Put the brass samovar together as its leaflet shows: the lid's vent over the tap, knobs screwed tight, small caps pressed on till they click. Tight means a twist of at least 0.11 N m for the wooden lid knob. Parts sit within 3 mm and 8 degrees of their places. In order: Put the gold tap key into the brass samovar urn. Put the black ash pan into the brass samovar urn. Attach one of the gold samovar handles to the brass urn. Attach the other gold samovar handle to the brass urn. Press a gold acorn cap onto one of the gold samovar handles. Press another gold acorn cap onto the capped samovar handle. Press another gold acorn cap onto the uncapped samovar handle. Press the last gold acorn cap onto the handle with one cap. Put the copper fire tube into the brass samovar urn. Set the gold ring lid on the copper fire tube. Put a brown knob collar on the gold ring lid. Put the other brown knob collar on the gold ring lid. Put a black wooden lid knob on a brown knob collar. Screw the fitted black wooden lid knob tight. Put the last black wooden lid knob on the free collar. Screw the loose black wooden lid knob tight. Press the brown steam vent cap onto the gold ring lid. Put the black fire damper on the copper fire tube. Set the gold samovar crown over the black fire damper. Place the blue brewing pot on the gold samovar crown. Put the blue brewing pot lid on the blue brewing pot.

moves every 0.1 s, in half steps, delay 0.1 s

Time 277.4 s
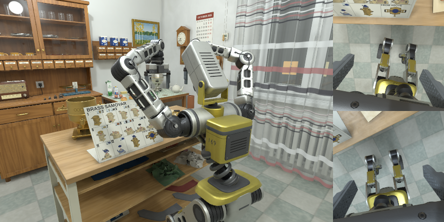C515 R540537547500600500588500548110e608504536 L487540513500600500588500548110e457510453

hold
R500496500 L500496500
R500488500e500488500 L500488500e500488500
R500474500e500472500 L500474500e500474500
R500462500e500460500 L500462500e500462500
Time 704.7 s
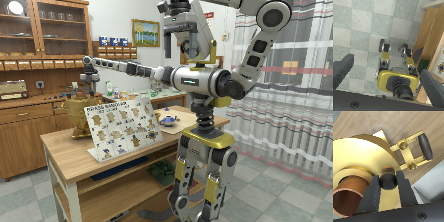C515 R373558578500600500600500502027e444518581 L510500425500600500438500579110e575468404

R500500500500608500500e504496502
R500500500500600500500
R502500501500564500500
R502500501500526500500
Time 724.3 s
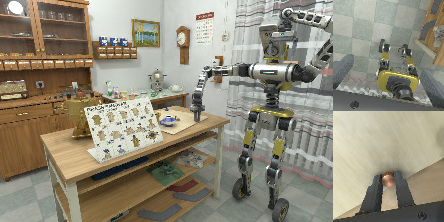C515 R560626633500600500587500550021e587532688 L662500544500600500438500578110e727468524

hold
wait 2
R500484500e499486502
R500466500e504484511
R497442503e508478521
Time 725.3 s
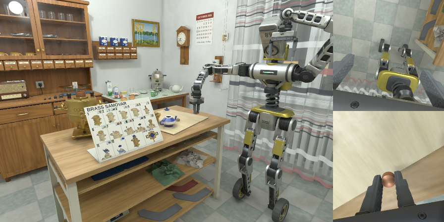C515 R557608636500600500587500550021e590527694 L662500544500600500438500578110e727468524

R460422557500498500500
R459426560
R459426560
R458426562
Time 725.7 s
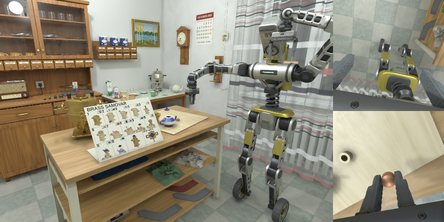C515 R549591649500600500586500551021e595525702 L662500544500600500438500578110e727468524

R459426560
R459428560
R459426560
R457426560500498500500
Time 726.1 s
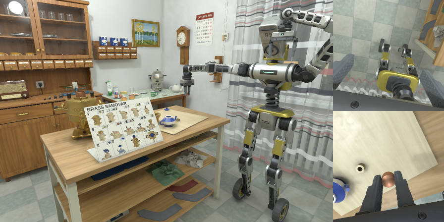C515 R539573663500600499586500550021e598523705 L662500544500600500438500578110e727468524

R457426560
R459426560
R459428559e487474479
R462434551e483472473
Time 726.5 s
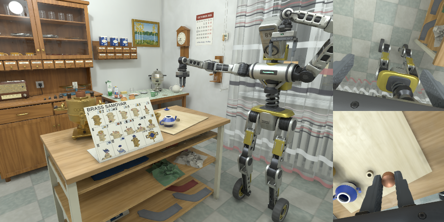C515 R532559675500600499586500551021e597521703 L662500544500600500438500578110e727468524

R468444545e484472471
R476460535
R483472523502498501500
R493486512
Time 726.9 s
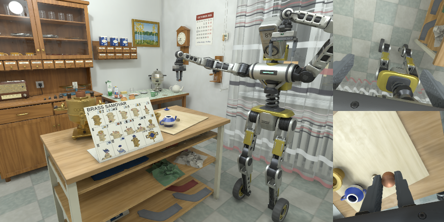C515 R526549683500600499586500551021e593515698 L662500544500600500438500578110e727468524

R497494503
hold
R500500500
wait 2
B502500500
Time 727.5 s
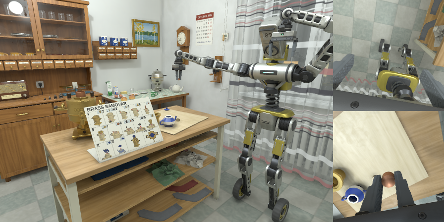C515 R525548684500600500585500552021e593514697 L662500544500600500438500578110e727468524

B505500500
B511500500
B517500500
B523500500
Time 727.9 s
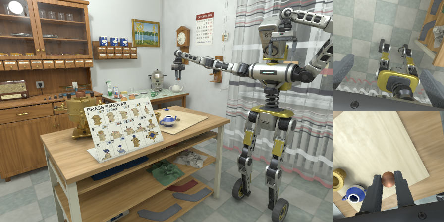C515 R523547683500600500585500552021e591514695 L661499543500600500438500578110e725468523

B529500500
B534500499
B539500499
B544500500
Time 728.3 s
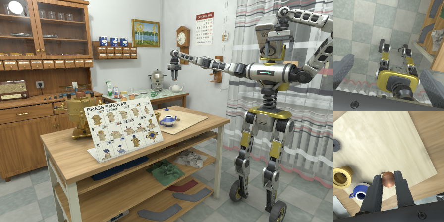C515 R514547676500600500585500552021e582514688 L652499536500600500438500578110e716468515

B549500500
B553500500
B557500499
B561500499
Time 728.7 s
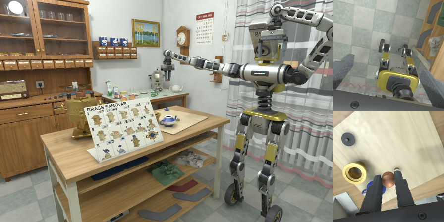C515 R498547663500600500585500552021e566514675 L636500523500600500438500578110e700468503

B564500499
B567500500
B570500500
B572500499
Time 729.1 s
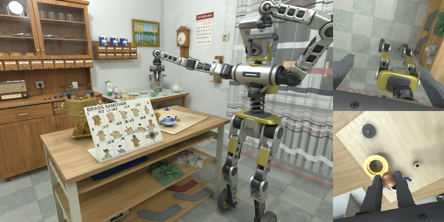C515 R477547647500600500586500552021e545514659 L614500506500600500438500579110e679468486

B573500499
B575500499
B576500500
B576500500
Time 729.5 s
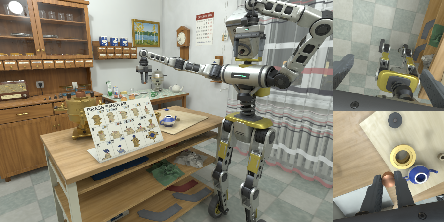C515 R453547628500600500586500552021e521514640 L590500487500600500438500579110e654468466

B575500499
B575500499
B574500499
B572500500
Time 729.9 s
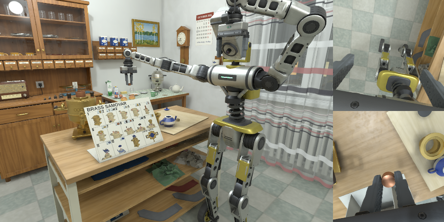C515 R428547608500600500586500551021e496514620 L564500467500600500438500579110e629468446

B570500500
B568500499
B565500499
B562500499
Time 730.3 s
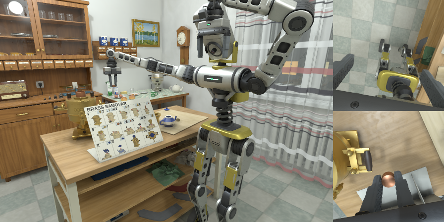C515 R404548590500600500586500551021e472514601 L540500449500600500439500579110e605468428

B558500500
B554500500
B549500500
B545500499
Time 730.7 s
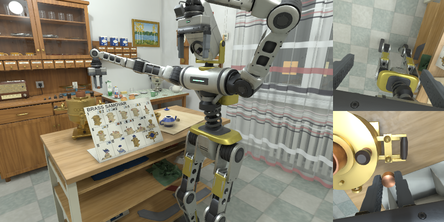C515 R382548573500600500586500551021e448514583 L518500431500600500439500579110e581468409

B540500499
B535500500
B530500500
B524500500
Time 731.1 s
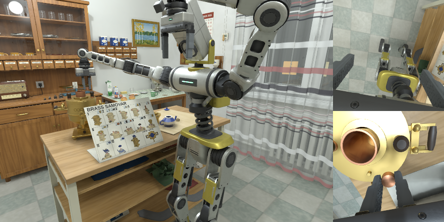C515 R369548563500600500586500551021e436514573 L505500421500600500439500579110e569468399

B518500500
B512500500
B507500500
hold
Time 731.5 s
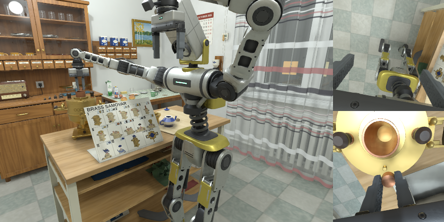C515 R364548559500600500586500551021e432514570 L500500417500600500439500579110e565468396

hold
hold
R499512497
R498526495
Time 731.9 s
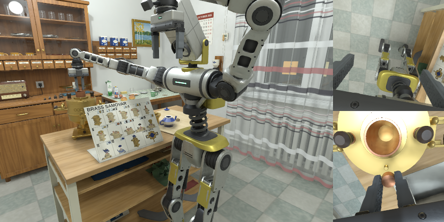C515 R364547558500600500586500551021e432514570 L500500417500600500439500579110e564468396

R499540493
R499548493
R498542495
R499530497
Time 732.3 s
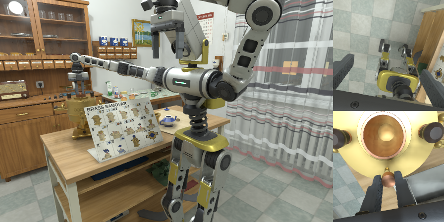C515 R364555557500600500586500551021e432517571 L500500417500600500439500579110e564468396

R499516497
hold
hold
hold
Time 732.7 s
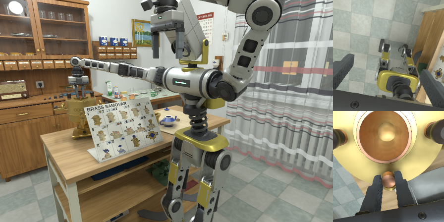C515 R363559557500600500586500551021e432518572 L499500417500600500439500579110e564468396

hold
R498502499
R498506499
R500508500
R500508500
R500508500
